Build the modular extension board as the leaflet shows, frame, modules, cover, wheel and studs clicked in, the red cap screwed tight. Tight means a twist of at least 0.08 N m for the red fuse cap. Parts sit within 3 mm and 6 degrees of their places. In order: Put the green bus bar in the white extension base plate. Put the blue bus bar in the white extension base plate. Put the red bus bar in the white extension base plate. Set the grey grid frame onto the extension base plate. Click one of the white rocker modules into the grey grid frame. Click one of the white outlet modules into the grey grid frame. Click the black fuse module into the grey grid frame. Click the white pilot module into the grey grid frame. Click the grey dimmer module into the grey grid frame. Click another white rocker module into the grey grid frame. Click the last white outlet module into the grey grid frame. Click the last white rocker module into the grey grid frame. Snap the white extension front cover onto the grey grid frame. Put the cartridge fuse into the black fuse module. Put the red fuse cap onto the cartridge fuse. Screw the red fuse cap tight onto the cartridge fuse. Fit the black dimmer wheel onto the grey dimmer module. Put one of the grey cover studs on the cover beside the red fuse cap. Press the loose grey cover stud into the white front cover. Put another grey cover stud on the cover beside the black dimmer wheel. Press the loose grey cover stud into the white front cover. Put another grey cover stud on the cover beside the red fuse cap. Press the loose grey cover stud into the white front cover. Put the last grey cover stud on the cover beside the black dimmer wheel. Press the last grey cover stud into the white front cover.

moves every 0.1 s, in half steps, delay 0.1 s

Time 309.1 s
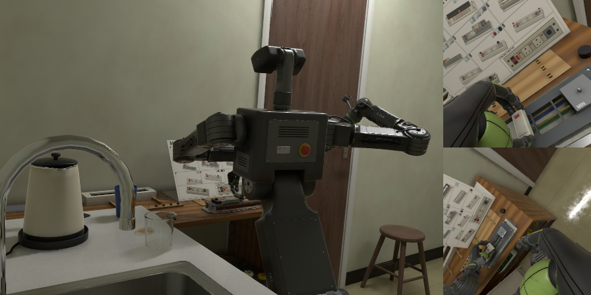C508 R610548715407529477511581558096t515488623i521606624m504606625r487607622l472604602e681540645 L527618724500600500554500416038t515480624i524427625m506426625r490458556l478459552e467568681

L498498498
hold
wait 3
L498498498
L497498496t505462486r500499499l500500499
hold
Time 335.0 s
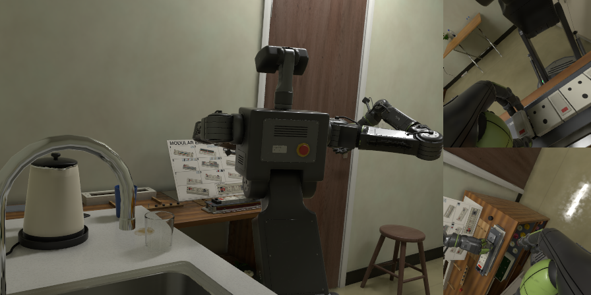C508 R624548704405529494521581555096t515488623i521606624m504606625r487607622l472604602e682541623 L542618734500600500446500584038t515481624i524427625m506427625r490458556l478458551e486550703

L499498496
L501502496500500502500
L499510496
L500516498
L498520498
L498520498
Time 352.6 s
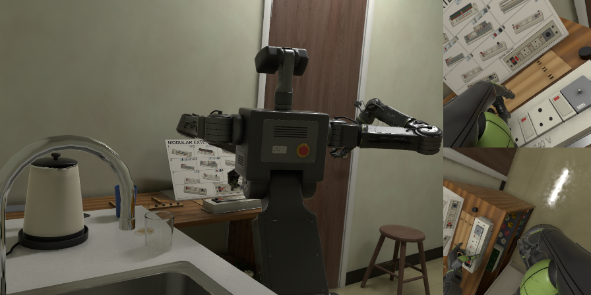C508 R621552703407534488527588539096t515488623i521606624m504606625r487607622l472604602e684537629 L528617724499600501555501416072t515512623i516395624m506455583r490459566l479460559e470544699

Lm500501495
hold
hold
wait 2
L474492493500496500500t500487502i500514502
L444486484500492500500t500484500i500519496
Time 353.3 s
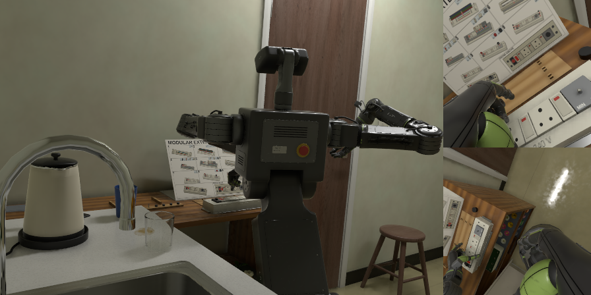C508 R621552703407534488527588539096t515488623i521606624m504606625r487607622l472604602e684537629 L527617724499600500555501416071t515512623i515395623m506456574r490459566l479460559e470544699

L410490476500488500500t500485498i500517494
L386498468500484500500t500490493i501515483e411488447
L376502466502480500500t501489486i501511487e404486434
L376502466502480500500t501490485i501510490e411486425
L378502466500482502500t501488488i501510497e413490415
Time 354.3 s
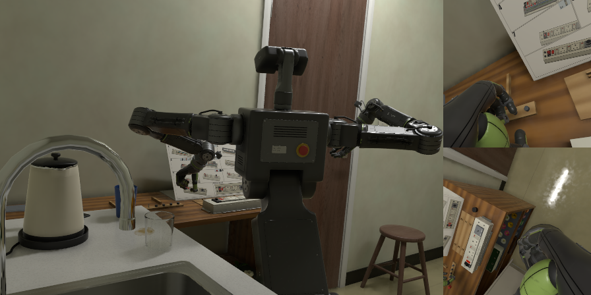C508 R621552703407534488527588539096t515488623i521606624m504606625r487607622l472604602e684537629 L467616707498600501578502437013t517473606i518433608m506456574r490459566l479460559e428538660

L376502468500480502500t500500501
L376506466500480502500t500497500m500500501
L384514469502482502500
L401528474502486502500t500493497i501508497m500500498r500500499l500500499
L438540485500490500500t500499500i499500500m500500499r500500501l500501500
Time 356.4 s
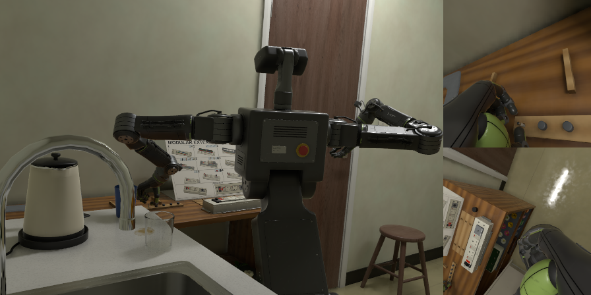C508 R621552702407534488527588540096t515488623i521606624m504606625r487607622l472604602e684536629 L430631697497600502589503454010t517471606i518435608m506457574r490459566l479461559e421542630

hold
hold
L500498500
Lt500495500i500505500
L498498500
Li500506499
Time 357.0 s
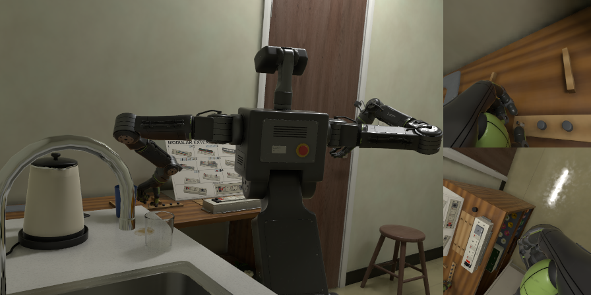C508 R621552702407534488527588540096t515488623i521606624m504606625r487607622l472604602e684536629 L430631697497600502589503454007t517469606i518437608m506457574r490459566l479461559e421542630

Li501506499
Lt500499500i501505500
Lt500503500i500505500
Lt500504500i500505500
Li500505500
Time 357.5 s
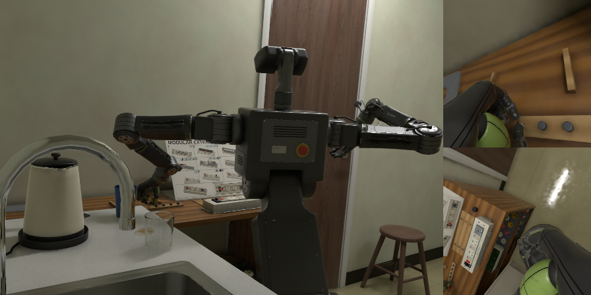C508 R621552702407534488527588540096t515488623i521606624m504606625r487607622l472604602e684536629 L430631697497600502589503454001t517467606i519445608m506457574r490459566l479461559e421542629

Lt500497499i500501498r500500499
Lt500496500i500502499
Lt500495500i500502500
Lt500496501i500502501
Lt500495500
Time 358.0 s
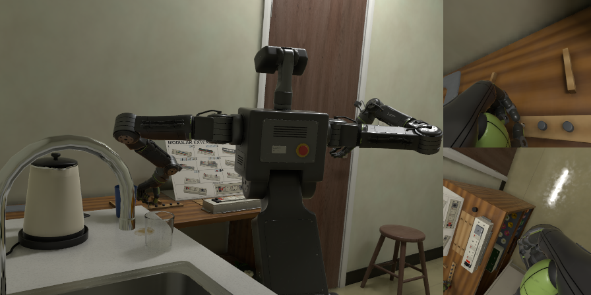C508 R621552702407534488527588540096t515488623i521606624m504606625r487607622l472604602e684536629 L430631697497600502589503454000t517465606i519448608m506457574r490459566l479461559e421542629

Lt500500499i500501499
Lt501498498i501504497m500500499r500500499l500499499
L500494500t501498498i501505497m500500497r500500497l501500498
L500484500t501497499l501500497
L500464500t501496498m500500497r500500497l501500497
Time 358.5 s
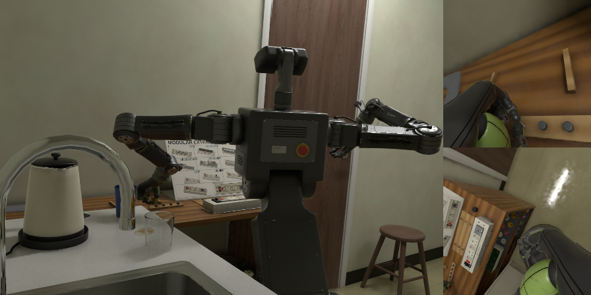C508 R621552702407534488527588540096t515488623i521606624m504606625r487607622l472604602e684536629 L430630697497600502589503454000t518464606i519449608m506457572r490459564l479461558e421542629

L500444498t500495498i501505498m500500497r500500497
L507428503498506500500m500500497l500500498
L521418512498516500500i501505497m500500497r500500497l500500498
L544428528500532500500
L569452544500552500500m500500497r500500497l500499498
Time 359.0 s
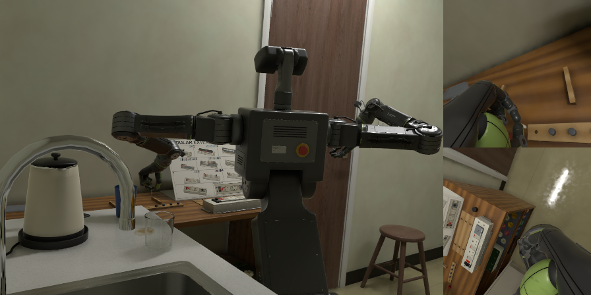C508 R621552702407534488527588540096t515488623i521606624m504606625r487607622l472604602e684536629 L433613699497600502585503447000t517464606i519449608m506457568r491460560l479461554e421539622

L586472555500566500500
L591478560500570500500e499488541
Re502502502 L594478556500570500500m500499498r499499498l500499499e501486547
Re502506502 L597482551500570500500e503486550
L605490539500570498500e506490552
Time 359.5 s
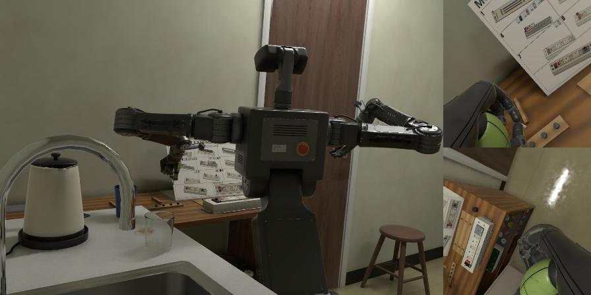C508 R621552702407534488527588540096t515488623i521606624m504606625r487607622l472604602e684536629 L456606713498600503539503408000t517464606i519449608m506456565r490459557l479460552e421537630

L613494526502566498500m500499498r500498499l500499499e511490557
Re500500500 L615504505502560498500
L612516481500550498500
L608524466500540498500
L601532455500532498500
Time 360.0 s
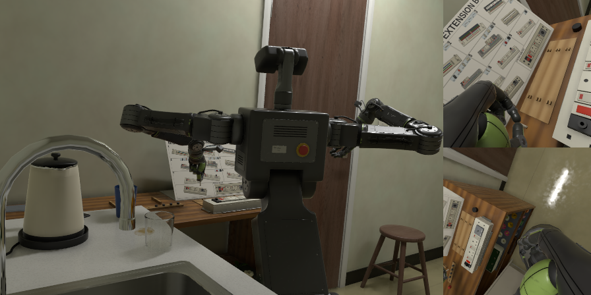C508 R621552703407534488527588540096t515488623i521606624m504606625r487607622l472604602e684537629 L486607715500600503485503401000t517464606i519449608m506455562r490457556l478458551e423535646

L582532458500522498500
L550534472500514500500t501496498i501503498m500500501
L524528487t501497499i501502499m500501503r500500502l501501502
L507514495502502498500m500501504r500501503
Li500502498m500501504r500501503l501501503
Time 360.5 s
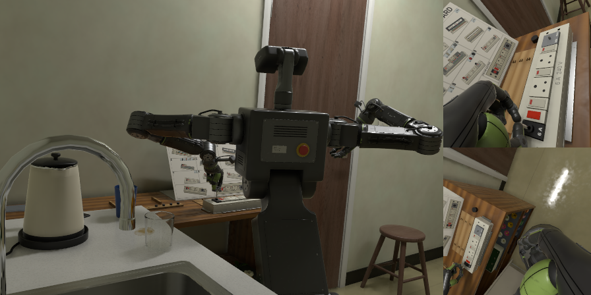C508 R621552703407534488527588539096t515488623i521606624m504606625r487607622l472604602e684537629 L502615708501600503471503404000t518464606i520449608m506455564r490457557l478459552e427541657

Lr500501502
hold
L498498500
hold
hold
hold
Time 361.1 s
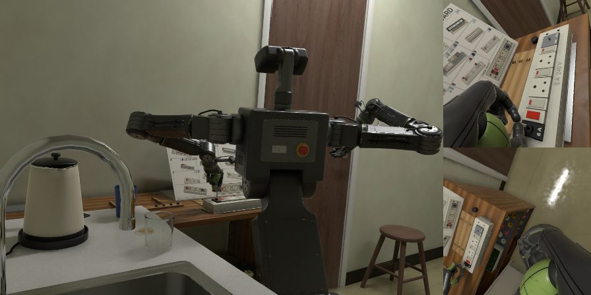C508 R621552703407534488527588540096t515488623i521606624m504606625r487607622l472604602e684537629 L502615708502600503470504405000t518464607i519449608m506456567r490459560l479460554e427542656

hold
hold
L498500498
Lt500497498i501503498
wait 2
L497500496m500500499
L497502496i500504498r500500499l500500499
hold
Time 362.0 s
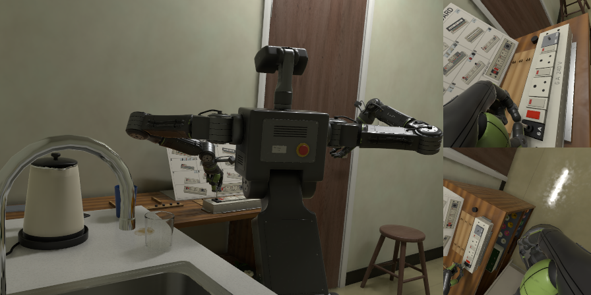C508 R621552703407534488527588540096t515488623i521606624m504606625r487607622l472604602e684537629 L502615708502600503470504405000t518464606i520449608m506456567r490459560l479460554e427542656

L498504498
L500508498
L500510500
hold
Lt500496498m500499499r500499499
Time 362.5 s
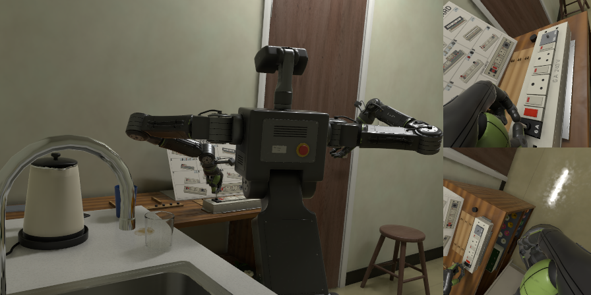C508 R621552703407534488527588540096t515488623i521606624m504606625r487607622l472604602e684537629 L502617708502600503470504405000t518464606i519449608m506456566r490459559l479460553e427543656

L498502498t500495498l500499499
Li501504497m500499498r499499498
L498500498m500500498l500499499
L498492500l500499499
L498484500r500499499
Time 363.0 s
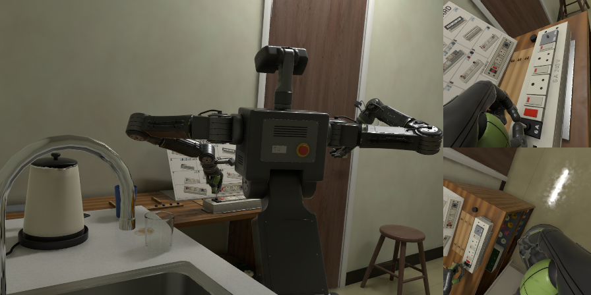C508 R621552702407534488527588540096t515488623i521606624m504606625r487607622l472604602e684537629 L502617708502600503470504405000t518464606i519449608m507455564r490458557l478459552e427543656

hold
L500494498
Lt501496498i501503498
Lt500497499i500502499m500500502r500501501l501501501
Lm500500503r500501502l501501502
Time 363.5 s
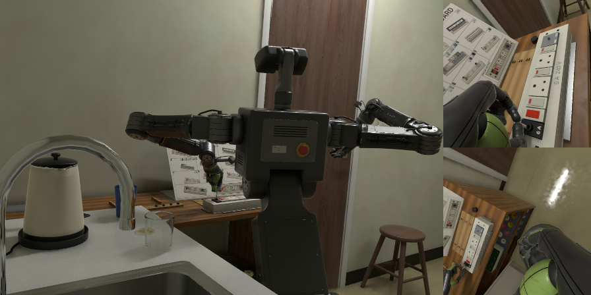C508 R621552703407534488527588540096t515488623i521606624m504606625r487607622l472604602e684537629 L502615708502600503470504405000t517464606i520449608m507455564r490457556l478458551e426542655

L498500502r500501503l501502502
L499502504t501498499m500501502l500501502
L501504504
L500504500
L500508500
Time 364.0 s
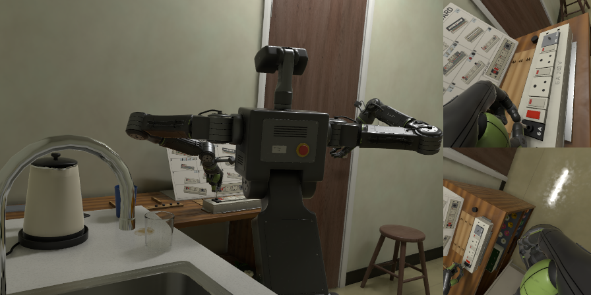C508 R621552703407534488527588540096t515488623i521606624m504606625r487607622l472604602e684537629 L502616708502600503470504405000t517464606i519449608m507456567r490458559l478460554e427542656

L498510498
L498506498
L498502498e503494506
L500500500e506494509
Le503500504
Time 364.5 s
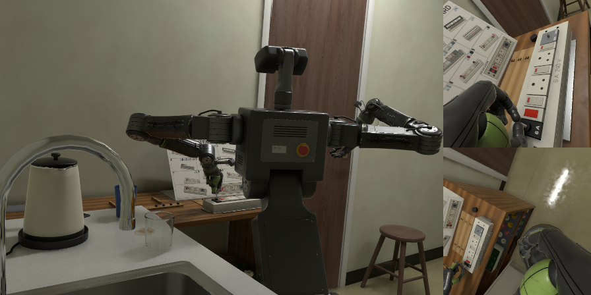C508 R621552703407534488527588540096t515488623i521606624m504606625r487607622l472604602e684537629 L502618708502600503470504405000t518464606i519449608m507457567r490458560l478460554e427543656

hold
hold
L498508498
L498516498
L498518498
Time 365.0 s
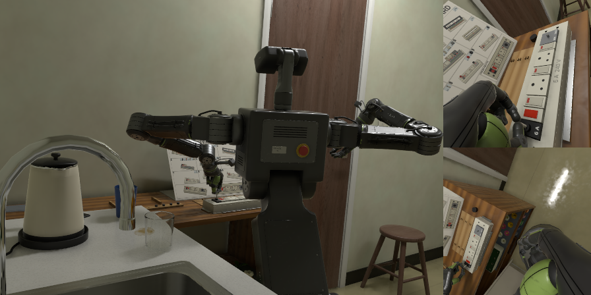C508 R621552703407534488527588540096t515488623i521606624m504606625r487607622l472604602e684537629 L502618708502600503470504405000t518464606i519449608m507457567r490458560l478460554e427543657

L500516498
L500510500
hold
hold
hold
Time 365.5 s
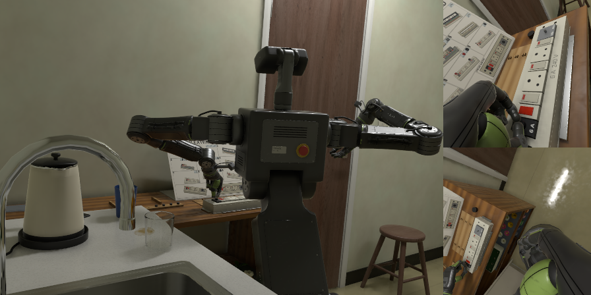C508 R621552703407534488527588540096t515488623i521606624m504606625r487607622l472604602e684537629 L502622708502600503470504405000t518464606i519449608m507457567r490458560l478460554e428545657

Lt500499499i500502499
Lt499500500i500501500
Lt500502500i500498500
Lt500505501i499495500
Lt500510500i498486500m500500502r500501502l500500501
Lt500505500m500500504r500500502l501501503
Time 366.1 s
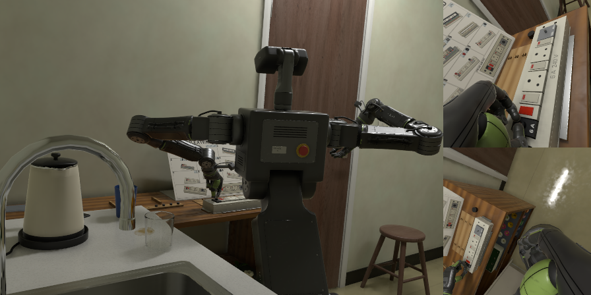C508 R621552703407534488527588540096t515488623i521606624m504606625r487607622l472604602e684537629 L502622708502600503470504405001t518467607i519446608m507457567r490458560l478460554e428545657

Li499492500m500500505r500500502l501501504
Lm500500505r500500502l501501503
Lr500500502
Lr500500502l500500502
L498492498r500500502
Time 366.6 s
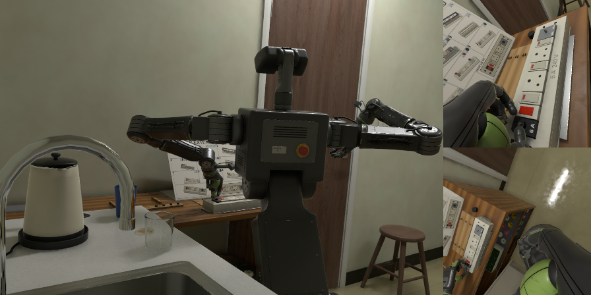C508 R621552703407534488527588540096t515488623i521606624m504606625r487607622l472604602e684537629 L502622708502600503470504405009t518471606i517435608m507457573r490458563l479461558e428545657

L498478498
L498470500r500501501
L500470500r500501501
L500480498
L500490498m500500501r500501501
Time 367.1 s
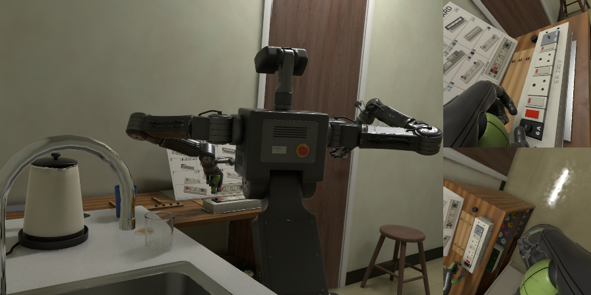C508 R621552703407534488527588540096t515488623i521606624m504606625r487607622l472604602e684537629 L502616708502600504470504405009t518471606i517435608m507457573r490459565l478461560e427543656

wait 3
Lt500501501i500499502
Lt500507509i499491510m499499511
Lt501518517i501476517m498485535
Lt500531517i502465514m499463548
Lt500531509i504469505m500442538
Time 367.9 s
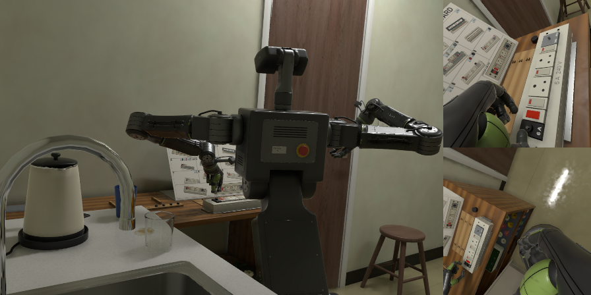C508 R621552703407534488527588540096t515488623i521606624m504606625r487607622l472604602e684537629 L502616708502600503470504405022t518477615i517425619m506456587r490460566l478461560e427542656

Lt498523501i506483499m501455518
Lt497513498m501472502
Li503497499m501488499
hold
hold
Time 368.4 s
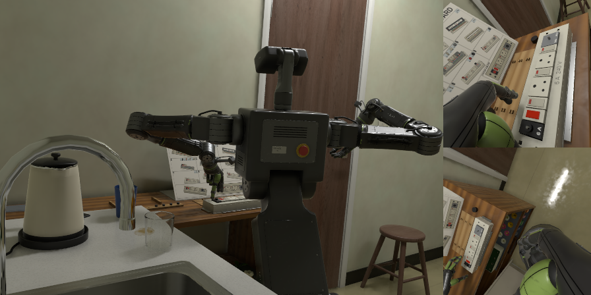C508 R621552703407534488527588540096t515488623i521606624m504606625r487607622l472604602e684537629 L502616708502600503470504405096t516511623i523397625m506397625r490460566l478461560e427542656

hold
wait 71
L477486494t500494501i500502500m500504500
L449476487t500483501i500511500m500513500e476472437
L412480476500500500500t500484501
L386492466498500500500t500487500m500513500
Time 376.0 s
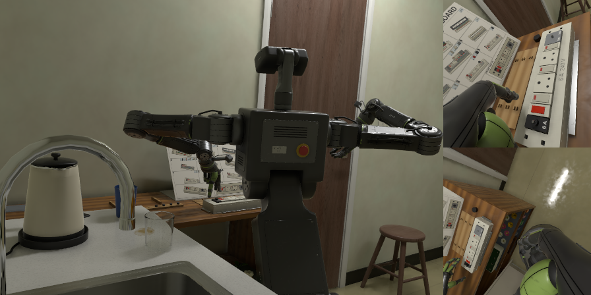C508 R621552703407534488527588539096t515488623i521606624m504606625r487607622l472604602e684537629 L497613707502600503470504405091t515506624i523401627m506399625r490460566l478461560e424539649

L373500463t500487500i501508499m500512500
L371500465498500500500t500485500i501511500m500512500
L372498467498500502500t500485500i500512500m500512500
L374498467498500502500t500490500i500512500m500512500
L374500467t500498500i500511500m500511500
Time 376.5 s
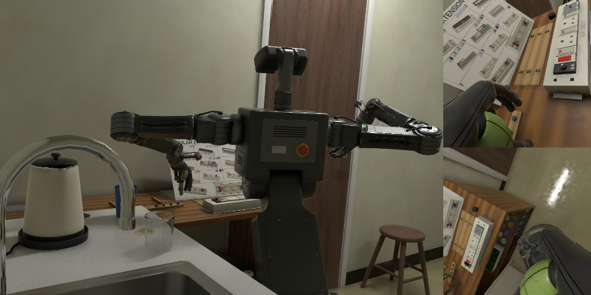C508 R620552702407534488527588540096t515488623i521606624m504606625r487607622l472604602e684537629 L464612698501600503471503404049t515483624i524418625m506419625r490460566l478461560e422540611

L374500467496500501500t500499500i500505500m500505500
L372500467t500502500m500500501
L376504468t500496500i500501500m500501500r500500499l500500499
L400526474498502502500t500498500i500503500r500499500l501500500
L430550483t500497499m500503499
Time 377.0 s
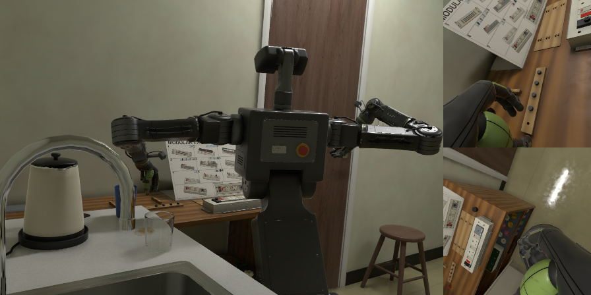C508 R621552702407534488527588540096t515488623i521606624m504606625r487607622l472604602e684537629 L430613688501600501472501404037t515480624i524427625m506427626r490460566l478461560e427542595

L464560490t499500500i500501500m500501500r500500501
L489552498t499500500
L500528502
L502508502
Lt501500500
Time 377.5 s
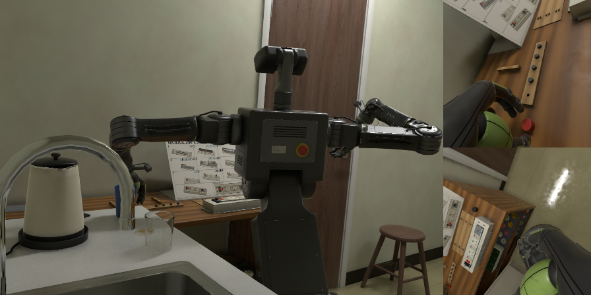C508 R620552702407534488527588540096t515488623i521606624m504606625r487607622l472604602e684537629 L421625685500600500471500404033t514477624i524429625m506429625r490460566l479461560e425541599

hold
hold
hold
L501498504
L503498504
hold
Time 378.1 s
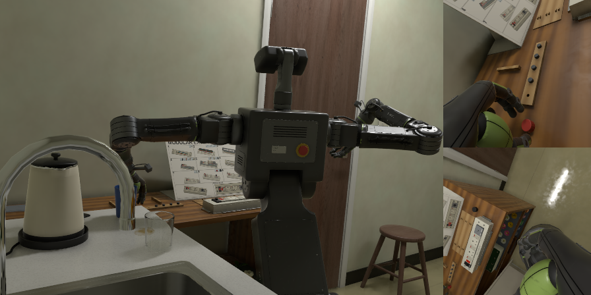C508 R620552702407534488527588540096t515488623i521606624m504606625r487607622l472604602e684537629 L421625685500600500471500404033t515477624i524429625m506429625r490460566l479461560e425541599

hold
hold
L500514502
L500526502498498498500
L500528500
L500524500500500500500
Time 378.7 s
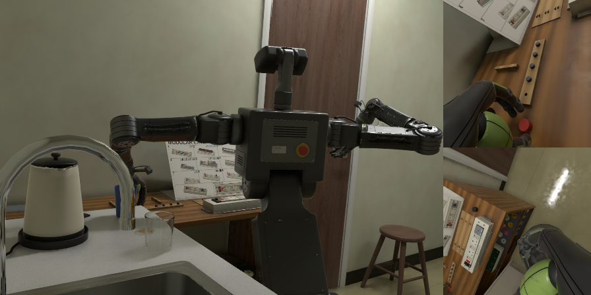C508 R621552702407534488527588540096t515488623i521606624m504606625r487607622l472604602e684537629 L421628685500600500472500404033t515477624i524429625m506429625r490460566l479461560e425541601

L500514502
L500504502
hold
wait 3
L500498500
hold
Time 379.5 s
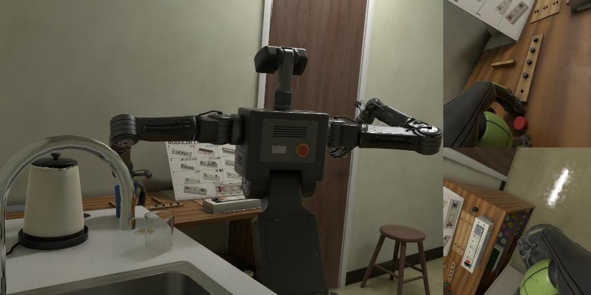C508 R620552702407534488527588540096t515488623i521606624m504606625r487607622l472604602e684537629 L421631685500600500472500404033t515477624i524429625m506429625r490460566l479461560e424541603

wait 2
Lt500489500i500512500m500512500
hold
Lt500489500i500512500m500512500
Lt500496500
Lt500495498i499503499m500503498r500500499
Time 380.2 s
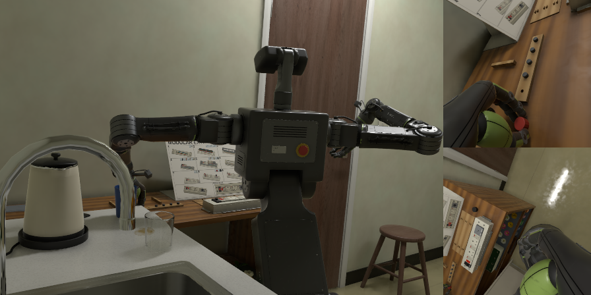C508 R620552702407534488527588540096t515488623i521606624m504606625r487607622l472604602e684537629 L421631685500600500472500404015t515470625i524439626m506439626r490460566l479461560e424541603

Lt501488496i499505498m500505497r500500497l500500498
Lt501482494i498507497m499507496l500500497
Lt501483494r500500497
L500486500t501483494i498509497m499509496r500500497l501500497
L500462500t501484495r500500497
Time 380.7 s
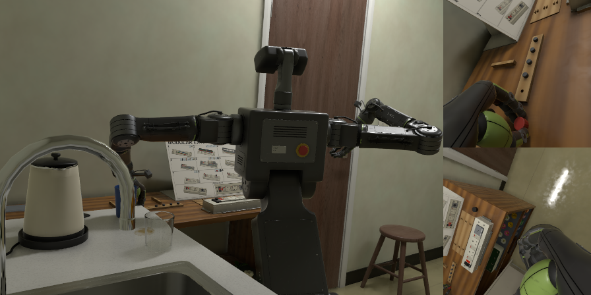C508 R620552702407534488527588540096t515488623i521606624m504606625r487607622l472604602e684537629 L421631685500600500472500404012t515468624i524441626m506440625r490460564l479461557e424541603

L502434502r500500497l501499498e509492470
L504414501r500500497l500500498
L530420507500504500500
L571446519500510500500r500499497l500500498
L605474529498514500500
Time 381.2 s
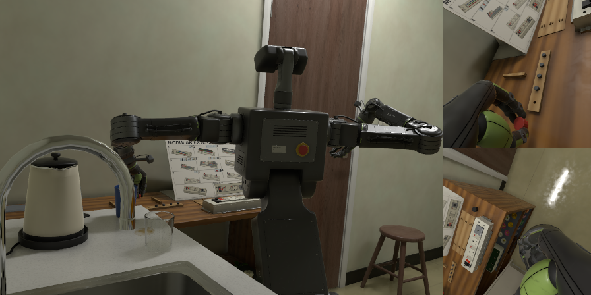C508 R620552702407534488527588540096t515488623i521606624m504606625r487607622l472604602e684536629 L423614686500600500471500404012t515468624i524441625m505440625r490460559l479460554e426540595

L620490533498514500500
L622498534500516498500r499499499l500499499
L622500532500516498500
L624500532500516500500
L624498532502516500500t500484495r500499499l500499499
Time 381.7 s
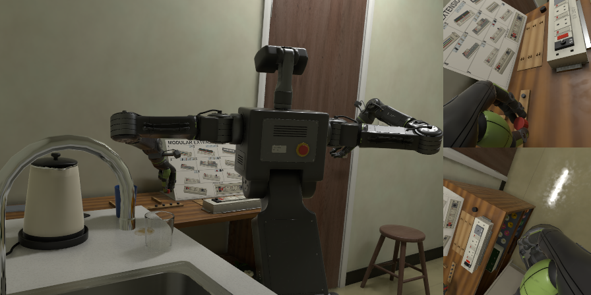C508 R621552702407534488527588540096t515488623i521606624m504606625r487607622l472604602e684537629 L454611694500600499458499409012t515468624i524441625m505440625r490459557l479459552e423539606

L622498532502516498500
L622498532500514498500
L622500530500514500500e502508622
L620500531500514500500e514508628
L596506525500512500500e520510608
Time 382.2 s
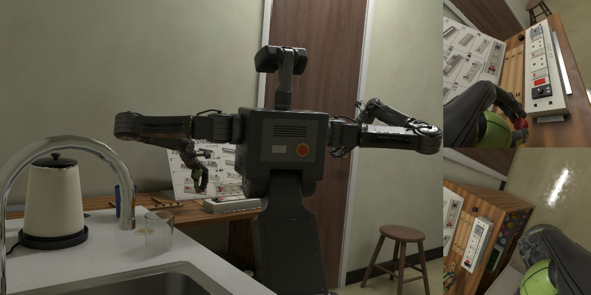C508 R621552702407534488527588540096t515488623i521606624m504606625r487607622l472604602e684537629 L487611703500600500445500417012t515468624i523441625m505440625r490458556l478458551e421541633

L564518515500508498500
L530522507502504498500
L508512501
hold
hold
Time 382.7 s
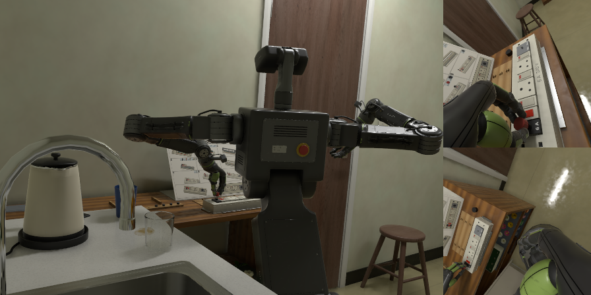C508 R621552703407534488527588539096t515488623i521606624m504606625r487607622l472604602e684537629 L502615707500600500439500420012t515468624i523441625m505440625r490458556l478458551e425544651

hold
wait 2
L498500498
L496500499
hold
hold
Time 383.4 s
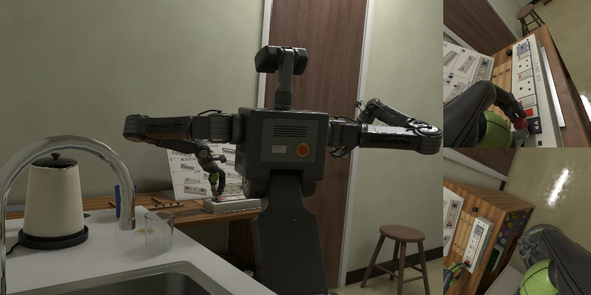C508 R621552703407534488527588540096t515488623i521606624m504606625r487607622l472604602e684537629 L502615707501600500439500420012t515468624i523441625m505440625r490458556l478458551e425544650

hold
L500500502496500499500
L503502504494500499500
L502508502496500499500
L500512500
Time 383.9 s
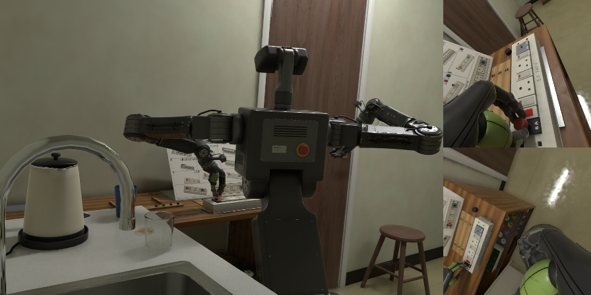C508 R621552703407534488527588540096t515488623i521606624m504606625r487607622l472604602e684537629 L502615707501600497439499420012t515468624i523441625m505440625r490458556l478458551e425544651

L498514498
L498512498
L500508498
hold
hold
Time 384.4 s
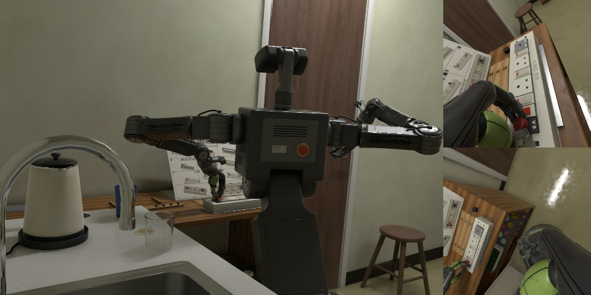C508 R621552702407534488527588540096t515488623i521606624m504606625r487607622l472604602e684537629 L502618707501600497440499420012t515468624i523442625m505441625r490458556l478458551e425545652

L500492498
L500484498
L500486500
L498492500
hold
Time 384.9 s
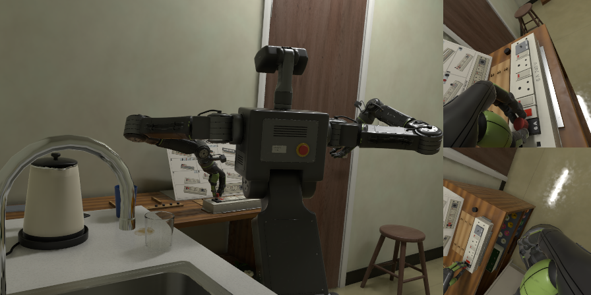C508 R621552703407534488527588539096t515488623i521606624m504606625r487607622l472604602e684537629 L502616707501600497440498420012t515468624i523442625m505440625r490458556l478458551e425544651

hold
L498500500500500498500
L498502500498500498500
L498508500498500498500
L500510500
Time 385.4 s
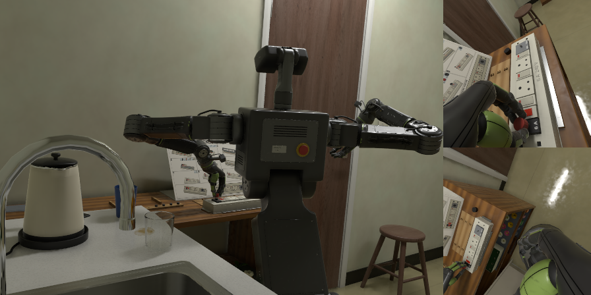C508 R621552703407534488527588540096t515488623i521606624m504606625r487607622l472604602e684537629 L502616707502600496440498420012t515468624i523442625m505440625r490458556l478458551e425544651

L500510498
L500510498
hold
hold
hold
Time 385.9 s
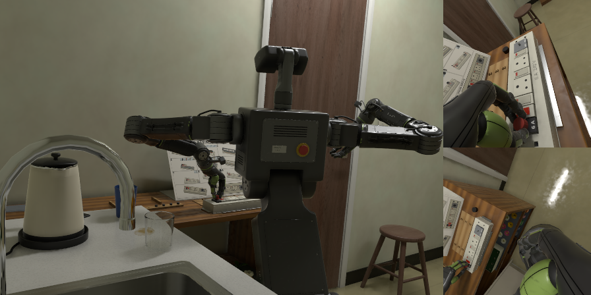C508 R621552703407534488527588540096t515488623i521606624m504606625r487607622l472604602e684537629 L502618707503600496439498420012t515468624i523442625m505440625r490458556l478458551e425545652

L498502498500514500500
L498502498500540500500
L500504498497562496500
L499502496492570491500
L500502498495582493500
